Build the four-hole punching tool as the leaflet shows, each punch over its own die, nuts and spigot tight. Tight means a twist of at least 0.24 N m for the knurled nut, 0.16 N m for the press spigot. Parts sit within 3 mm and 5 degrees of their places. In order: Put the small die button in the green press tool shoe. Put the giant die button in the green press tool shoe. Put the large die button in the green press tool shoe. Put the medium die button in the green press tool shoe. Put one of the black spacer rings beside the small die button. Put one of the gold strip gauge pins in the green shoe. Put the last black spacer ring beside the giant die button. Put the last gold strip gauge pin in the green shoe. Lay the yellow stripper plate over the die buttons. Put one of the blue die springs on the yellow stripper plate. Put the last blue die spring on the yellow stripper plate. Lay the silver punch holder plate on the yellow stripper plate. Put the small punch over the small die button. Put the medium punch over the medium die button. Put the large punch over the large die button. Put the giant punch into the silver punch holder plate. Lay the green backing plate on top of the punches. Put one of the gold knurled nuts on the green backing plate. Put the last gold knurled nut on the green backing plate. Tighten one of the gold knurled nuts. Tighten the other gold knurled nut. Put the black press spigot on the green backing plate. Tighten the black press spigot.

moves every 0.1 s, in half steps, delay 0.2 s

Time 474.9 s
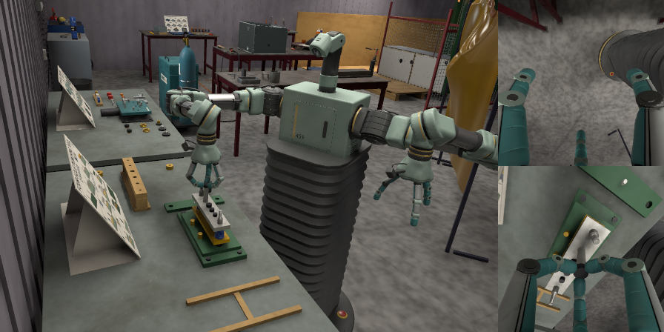C524 R476646529502600495590500543017t500485632i514507632m483507631e445596596 L621630488500600500418500558142t500582647i571459647m429459647e686592504

hold
hold
R499508504498500496500
R498520506496500495500
R497534508496502495500
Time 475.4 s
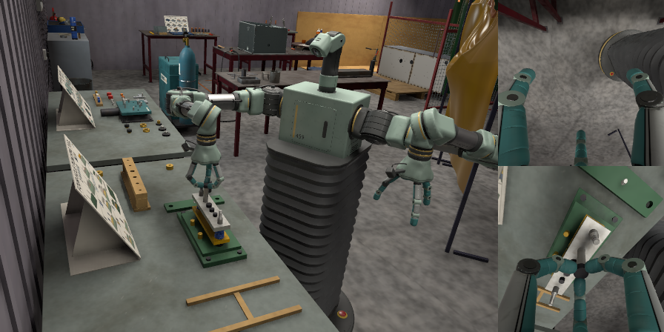C524 R477646529502600495590500543017t500485632i514507632m483508630e445597596 L621630488500600500418500558142t500582647i571459647m429459647e686592504

R500538507
R499538504
R500532503
R498528503i495497497
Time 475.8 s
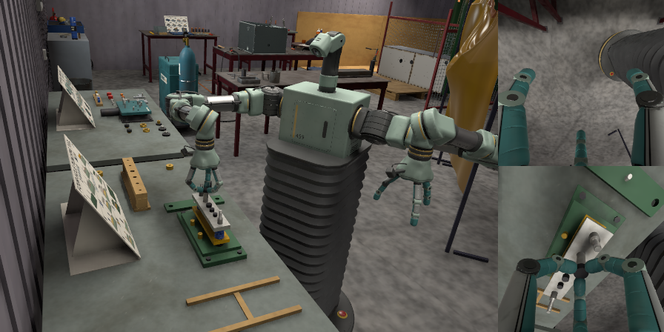C524 R476653530505600493591498542017t500485632i514507632m483508630e444602598 L621630488500600500418500558142t500582647i571459647m429459647e686592504

R498522503
R498514503
hold
hold
